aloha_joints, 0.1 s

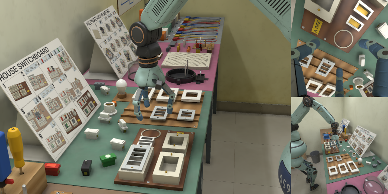R joints 49 38 95 6 44 -28, 321 -403 92, -5 2 -100, 90 -43 -5, 93, tips 0 -55 146, 47 27 147, -47 27 147. Torso joints 285. Base. Camera 571 689 611, -19 -90 -39, -98 22 -3
[0.859, 0.667, 1.665, 0.103, 0.776, -0.493, 0.65, 0.000, -0.055, 0.146, 0.047, 0.027, 0.147, -0.047, 0.027, 0.147, 0.285, 0.000, 0.000, 0.000]

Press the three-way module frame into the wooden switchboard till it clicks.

[0.956, 0.721, 1.573, 0.123, 0.787, -0.599, 0.66, 0.000, -0.055, 0.146, 0.047, 0.028, 0.147, -0.047, 0.027, 0.147, 0.285, 0.000, 0.000, 0.000]
